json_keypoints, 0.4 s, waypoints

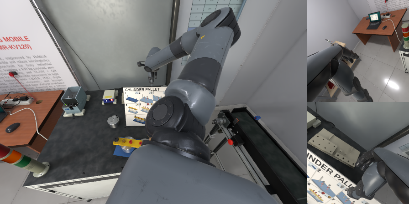R 333 -699 294, -11 23 -97, 41 -88 -25, 59, tips 17 9 123, 27 85 124, 6 84 124, -13 40 67. L 429 391 650, 0 0 -100, -100 0 0, 96, tips 17 13 122, 29 -106 123, 6 -107 125, -18 -107 121. Base. Head -69 45. Camera 80 -76 782, 25 -65 -71, -93 -36 0
{"right": {"points": [345.9, -726.3, 410.5, 316.5, -664.7, 304.2, 349.2, -733.8, 284.4], "thumb": [17.0, 9.2, 123.2], "index": [27.0, 84.7, 124.4], "middle": [5.6, 84.4, 124.4], "ring": [-13.1, 40.3, 66.8]}, "left": {"points": [429.5, 391.0, 770.4, 371.4, 391.0, 650.4, 487.4, 391.0, 650.4], "thumb": [16.9, 12.7, 121.9], "index": [29.1, -106.0, 123.5], "middle": [5.6, -106.9, 124.6], "ring": [-18.0, -107.0, 121.0]}, "base": [0.0, 0.0, 0.000], "head": [-1.204, 0.793]}

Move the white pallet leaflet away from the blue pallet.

{"right": {"points": [340.2, -711.5, 485.3, 307.8, -645.6, 380.3, 344.8, -724.3, 357.9], "thumb": [17.1, 3.7, 123.1], "index": [27.5, 90.3, 124.3], "middle": [5.6, 90.0, 124.4], "ring": [-13.2, 40.2, 66.6]}, "left": {"points": [429.1, 391.5, 770.4, 371.0, 391.4, 650.4, 487.0, 391.4, 650.4]}, "head": [-1.202, 0.794]}
